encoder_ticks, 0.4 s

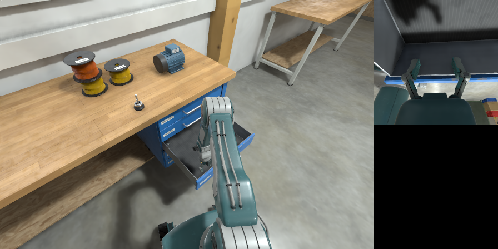R joints 15 72 98 -17 20 -20, 431 -127 91, -17 -6 -98, 36 -93 -1, 56. Base. Camera 17 129 1028, 63 -21 -75, -31 -95 0
2214,2865,3161,1857,2272,1825,56,0,0,2048

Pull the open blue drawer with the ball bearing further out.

2215,2861,3166,1854,2270,1826,56,0,0,2048
